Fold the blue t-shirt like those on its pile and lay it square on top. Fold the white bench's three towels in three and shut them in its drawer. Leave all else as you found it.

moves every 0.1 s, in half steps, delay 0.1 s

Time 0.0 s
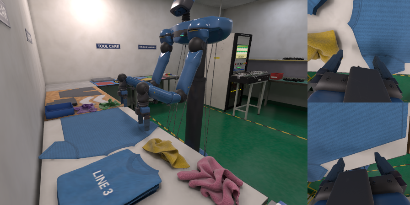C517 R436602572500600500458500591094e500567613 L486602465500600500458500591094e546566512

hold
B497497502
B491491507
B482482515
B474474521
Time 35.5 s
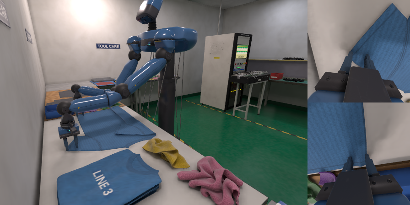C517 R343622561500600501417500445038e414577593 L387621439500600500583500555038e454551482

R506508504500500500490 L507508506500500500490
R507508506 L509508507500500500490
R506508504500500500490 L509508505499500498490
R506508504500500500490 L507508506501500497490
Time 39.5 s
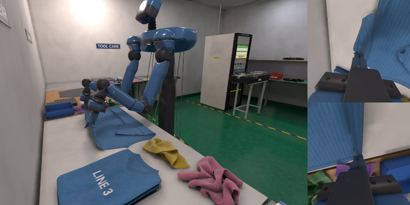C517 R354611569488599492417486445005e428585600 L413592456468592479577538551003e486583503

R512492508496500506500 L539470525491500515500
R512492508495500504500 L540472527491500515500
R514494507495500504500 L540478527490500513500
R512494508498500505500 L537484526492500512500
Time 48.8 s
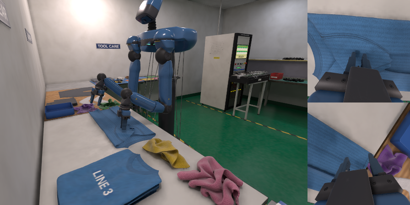C517 R376597565472594481405476522058e448590607 L450615486487599491453502588020e522590525

L518506512504488498500
L521502515
L526502515
L529500516502500499500
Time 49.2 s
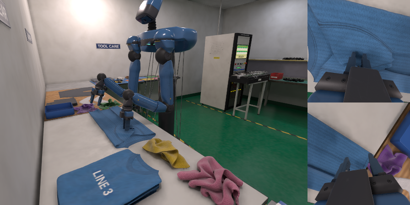C517 R376597565472594481405476522058e448590607 L455617489489599493445500583020e526590527

L530500515501500497500
L531500517
L531500517
L534500518502500499500
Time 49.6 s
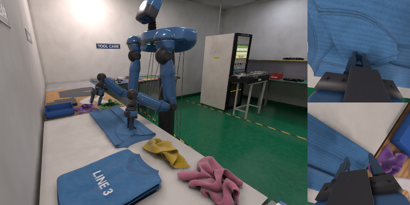C517 R376597565472594481405476522058e448590607 L461618492490599493445500583020e533589530

L534500518503500497500
L530500515
L528500514
L525500513502500499500
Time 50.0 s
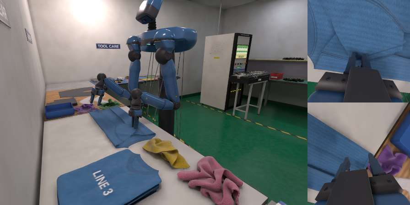C517 R376597565472594481405476522058e448590607 L468618496491599494445500583020e540587534

L521500513501500497500
L517500510501500497500
L514498507
L509496507
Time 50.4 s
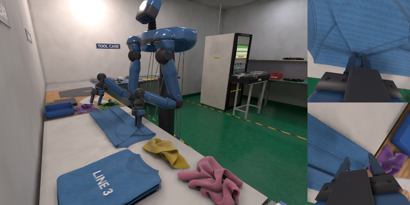C517 R376597565472594481405476522058e448590607 L473618499492600495445500583020e545585537

L507494506
L506492504
hold
hold
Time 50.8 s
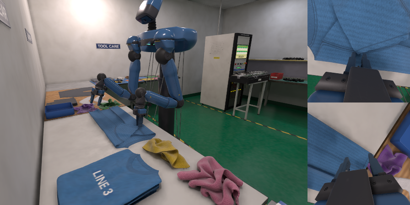C517 R376597565472594481405476522058e448590607 L475616500493600495445500583020e546585537

hold
R500496500 L500496500
R500484500e500486500 L500486500e500486500
R500470500e501468502 L500470500e502468499
R500458500e500458500 L500458500e500458500
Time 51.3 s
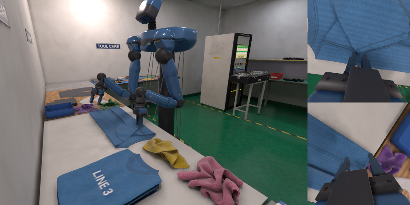C517 R376596565472594481405476522058e448589607 L475615500493600495445500583020e546583537

R503450501e495458498 L500450500e497458499
R501448502e494458496 L500448500e497460497
R500456500e497460499 L500456500e500460500
R500462500e501460502 L500462500e500460500
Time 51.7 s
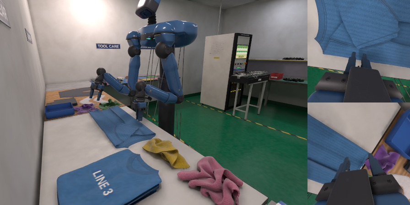C517 R376585565472594481405476522058e447579606 L475604500493600495445500583020e546574537

R500462500e501460502 L500462500e500460500
R500458500e500460500 L500458500e500460500
R500460500e500460500 L500458500e500460500
R500462500e503460501 L500462500e503460501
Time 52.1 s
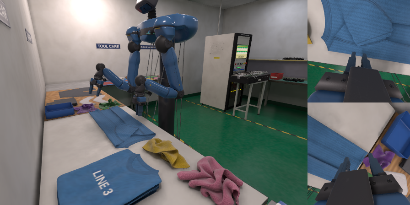C517 R376576565472594481405476522058e447570606 L475595500493600495445500583020e546565537

R500470500e506460504 L500472500e505458502
R500484500e509474505 L500484500e506470504
hold
hold
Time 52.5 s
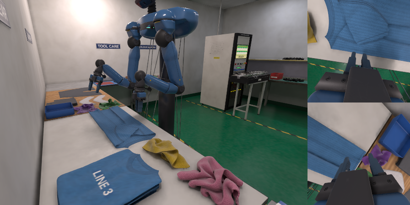C517 R376570565472594481405476522058e448562607 L475589500493600495445500583020e546557537

R500498500
L500498500
hold
B500499501
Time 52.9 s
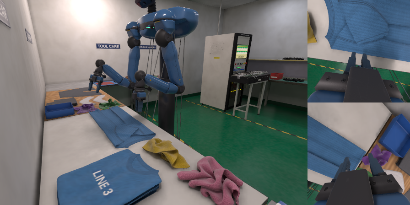C517 R376570565472594481405476522058e448562607 L475589500493600495445500583020e546557537

B498495502
B495490505
B493485507
B491481510
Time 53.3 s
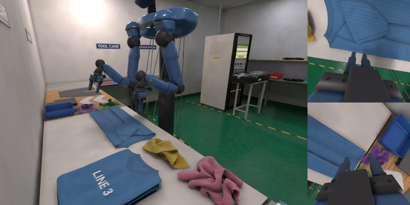C517 R375570566472594481405476521058e448562609 L476589502493600496444499583020e546557540

L500498504 B488476512
B486472514
B485469516
B484466518
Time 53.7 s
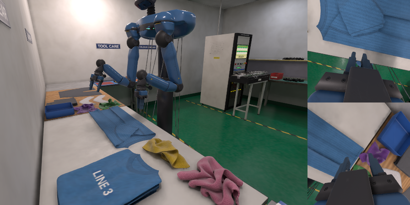C517 R374570574473594480404476517058e445562618 L477589514493600495440500580020e546557553

B483463519
B481460520
B480458521
B479456522
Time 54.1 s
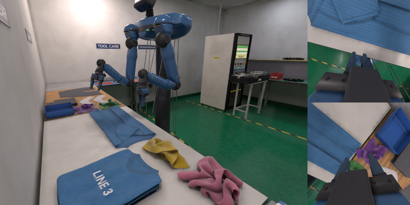C517 R372570584474594478404476511058e440562632 L478589531493600495436500577020e545557573

B479455523
B479454524
B479454523
B478454523
